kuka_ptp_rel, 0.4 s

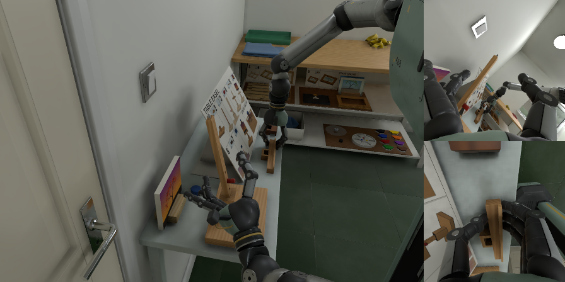R joints 46 74 -83 102 -54 -12 -68, 370 -413 24, 1 10 -99, -100 2 0, 20, tips 0 -19 145, 23 19 146, 0 19 146, -23 19 147. L joints -5 41 -25 99 -10 50 173, 489 123 276, 45 -80 40, -71 -5 70, 89, tips 0 54 145, 23 -102 129, 0 -52 147, -23 -95 135. Torso joints 857. Base. Camera 409 691 727, 16 -83 -54, -98 -19 0

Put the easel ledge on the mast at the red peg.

R: PTP_REL {A1 0.52, A2 0.76, A3 0.45, A4 1.12, A5 -0.93, A6 0.38, A7 0.30}
R: GRIP(5.9)
R: SET_thumb({thumb_x 0.0, thumb_y -1.1, thumb_z 0.0})
R: SET_ring({ring_x 0.0, ring_y -1.1, ring_z -0.3})
L: GRIP(89.8)
